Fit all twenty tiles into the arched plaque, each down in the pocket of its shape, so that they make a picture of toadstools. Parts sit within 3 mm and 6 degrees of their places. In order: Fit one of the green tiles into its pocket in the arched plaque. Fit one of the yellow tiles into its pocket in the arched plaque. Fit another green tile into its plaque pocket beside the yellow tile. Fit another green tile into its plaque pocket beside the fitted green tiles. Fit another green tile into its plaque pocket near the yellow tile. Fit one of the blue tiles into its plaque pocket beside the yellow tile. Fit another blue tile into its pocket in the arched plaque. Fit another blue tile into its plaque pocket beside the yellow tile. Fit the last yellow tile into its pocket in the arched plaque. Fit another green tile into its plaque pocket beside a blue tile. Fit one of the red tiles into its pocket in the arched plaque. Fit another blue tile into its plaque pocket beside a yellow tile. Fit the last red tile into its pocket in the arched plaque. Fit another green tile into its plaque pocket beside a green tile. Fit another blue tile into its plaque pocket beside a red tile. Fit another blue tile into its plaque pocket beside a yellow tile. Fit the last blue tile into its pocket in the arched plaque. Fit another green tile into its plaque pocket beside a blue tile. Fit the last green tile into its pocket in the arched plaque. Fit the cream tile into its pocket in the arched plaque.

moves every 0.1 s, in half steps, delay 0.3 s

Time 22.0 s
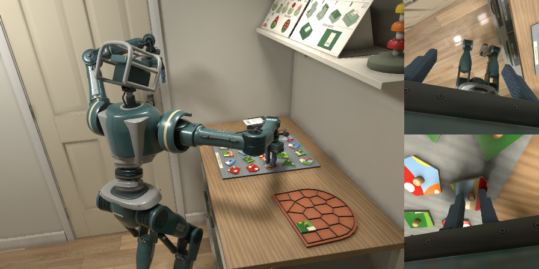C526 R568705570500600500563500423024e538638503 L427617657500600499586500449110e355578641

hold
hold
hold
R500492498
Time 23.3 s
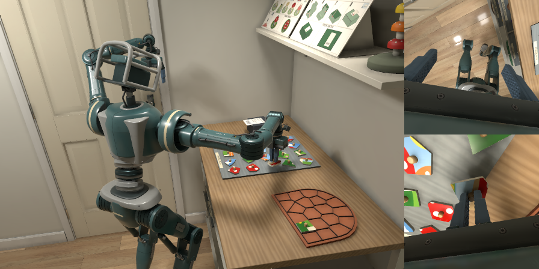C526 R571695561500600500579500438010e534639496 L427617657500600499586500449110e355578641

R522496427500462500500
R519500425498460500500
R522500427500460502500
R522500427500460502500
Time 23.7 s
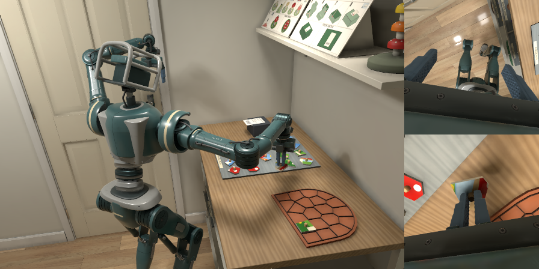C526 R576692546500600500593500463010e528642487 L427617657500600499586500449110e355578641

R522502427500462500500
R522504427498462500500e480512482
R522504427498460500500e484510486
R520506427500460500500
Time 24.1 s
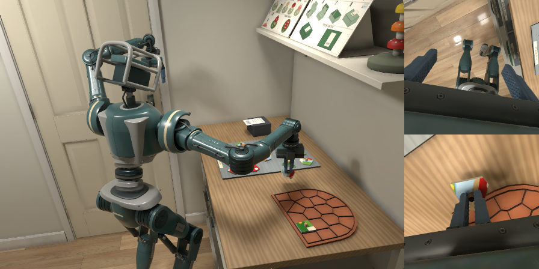C526 R580692531499600501600501490010e523643482 L427617657500600499586500449110e355578641

R522506427500462500500
R522506429500462500500
R519510435498462500500
R514512444498464500500
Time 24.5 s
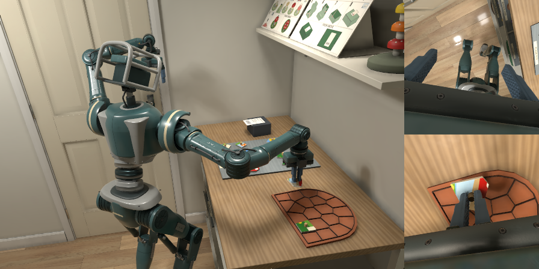C526 R584693515500600500598500518010e519645478 L427617657500600499586500449110e355578641

R512510462500474500500
R507508477500484500500
R503504490500492500500
hold
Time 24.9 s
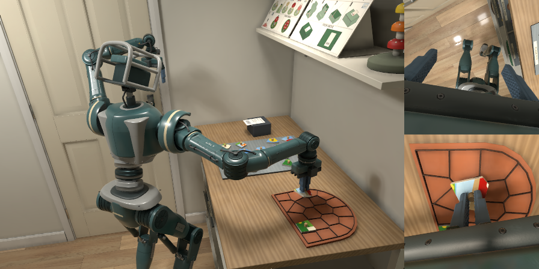C526 R588695502500600500590500544010e518644477 L427617657500600499586500449110e355578641

hold
hold
R500520504e500512502
R498538504
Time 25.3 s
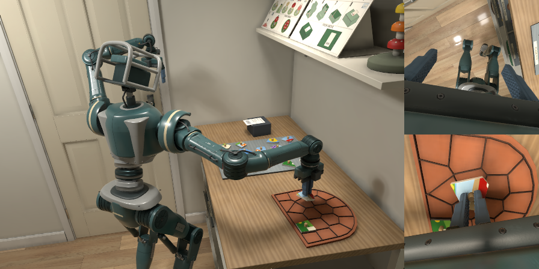C526 R589696498500600500586500550010e518644477 L427617657500600499586500449110e355578641

R500538502
R498528502
R500520502
R500516500
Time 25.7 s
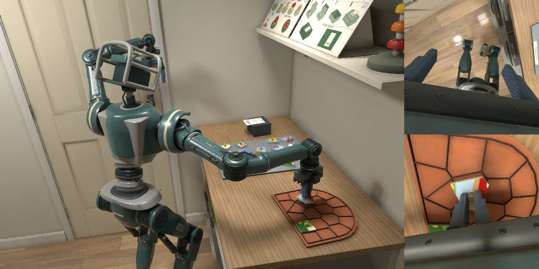C526 R589701499500600500586500550010e518646477 L427617657500600499586500449110e355578641

R500508500500498500500
hold
hold
R500502500500500500514
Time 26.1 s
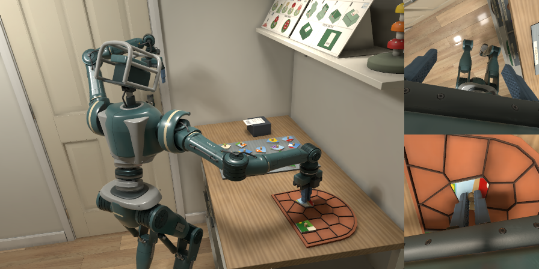C526 R589705499500600500586500550011e518646477 L427617657500600499586500449110e355578641

R500500500
hold
hold
hold
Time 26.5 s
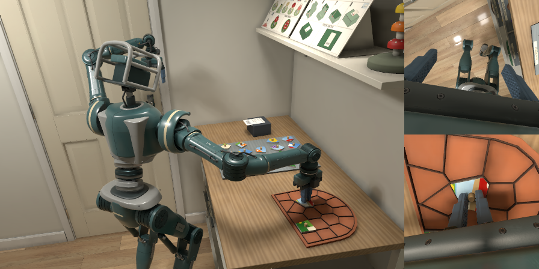C526 R589705499500600500586500551019e518646477 L427617657500600499586500449110e355578641

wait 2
R500488502500502500500
R501474508500504500500
R507460523502512502500
R513452543504522502500
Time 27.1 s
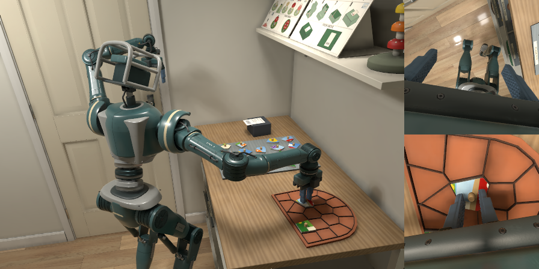C526 R589705499500600500586500551024e518646477 L427617657500600499586500449110e355578641

R520456566504532502500
R524468584506538501500e539492538
R529478593506540501500e542494546
R529486595506538501500
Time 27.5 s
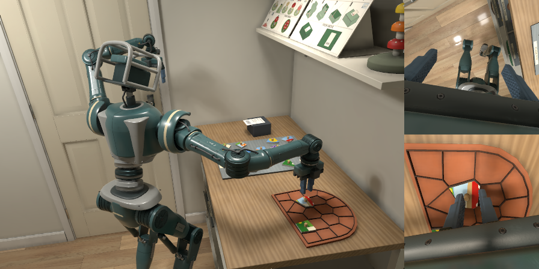C526 R591696505499600502591500540024e520644479 L427617657500600499586500449110e355578641

R529492595508538501500
R529494595508540499500
R529496595508540499500
R531500595508538499500
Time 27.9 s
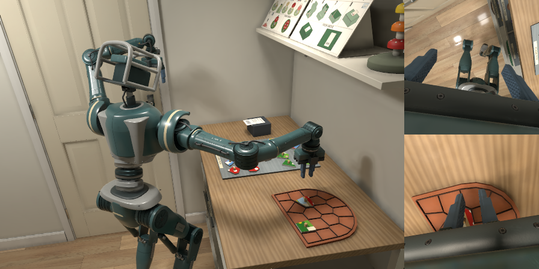C526 R597692525499600507599500514024e528642488 L427617657500600499586500449110e355577641

R531502595508538499500
R531504595508538497500
R531506595507538495500
R531510593505540495500
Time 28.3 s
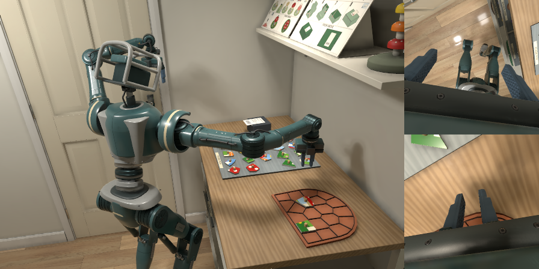C526 R603691545502599512599500485024e536638499 L427617657500600499586500449110e355577641

R528514583506538497500
R522518570505534495500
R516516549505526495500
R509512529504516498500
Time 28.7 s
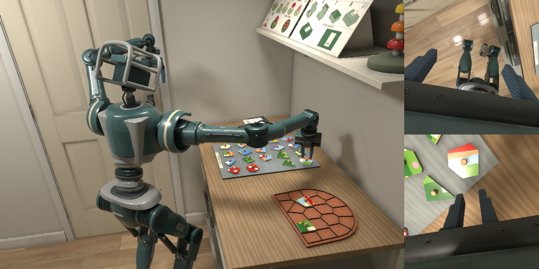C526 R609693565507599515591500458024e542636513 L427617657500600499586500449110e355577641

R505506511
hold
hold
hold
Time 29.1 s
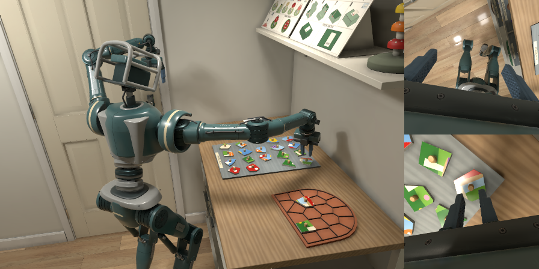C526 R612696574511598517583500444024e544636522 L427617657500600499586500449110e355578641

hold
R502518504
R503534510e502502516 Le502500500
R505538509
R505528507
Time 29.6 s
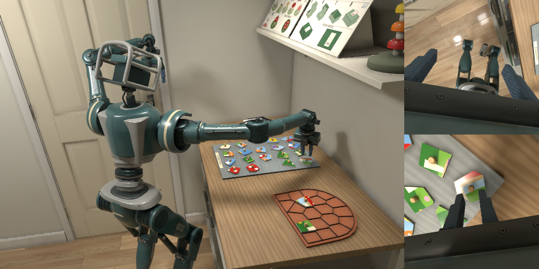C526 R612696574511598517583500444024e544636523 L427617657500600499586500449110e355578641

R502520502
R500512504
hold
hold
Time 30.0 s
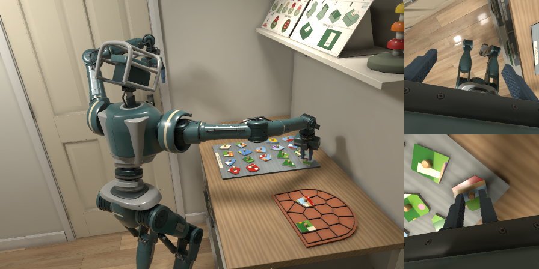C526 R613703576511598517583500444024e545637526 L427617657500600499586500449110e355578641

R500500498500502500476
hold
R500500500
hold
